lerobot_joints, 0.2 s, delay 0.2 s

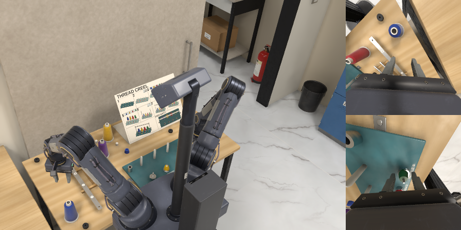R joints 60 28 19 123 -30 32 -122, 269 -364 43, -7 24 -97, -97 -26 0, 44. L joints 8 15 -8 112 -23 50 -41, 388 328 182, 0 0 -100, 65 76 0, 44. Torso joints 575. Base. Camera -657 625 1436, 57 -51 -64, -62 -78 7
{"right_j1.pos": 60.0, "right_j2.pos": 28.4, "right_j3.pos": 18.5, "right_j4.pos": 122.6, "right_j5.pos": -30.4, "right_j6.pos": 32.3, "right_j7.pos": -122.0, "right_grip.pos": 40, "left_j1.pos": 8.2, "left_j2.pos": 15.4, "left_j3.pos": -7.5, "left_j4.pos": 111.9, "left_j5.pos": -22.7, "left_j6.pos": 49.7, "left_j7.pos": -41.3, "left_grip.pos": 40, "t1.pos": 574.5, "forward.pos": 0.0, "left.pos": 0.0, "turn_left.pos": 0.0}

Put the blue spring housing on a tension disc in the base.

{"right_j1.pos": 62.0, "right_j2.pos": 18.8, "right_j3.pos": 24.1, "right_j4.pos": 123.2, "right_j5.pos": -22.9, "right_j6.pos": 40.8, "right_j7.pos": -126.1, "right_grip.pos": 50, "left_j1.pos": 8.2, "left_j2.pos": 15.4, "left_j3.pos": -7.6, "left_j4.pos": 111.9, "left_j5.pos": -22.7, "left_j6.pos": 49.7, "left_j7.pos": -41.3, "left_grip.pos": 40, "t1.pos": 574.6, "forward.pos": 0.0, "left.pos": 0.0, "turn_left.pos": 0.0}
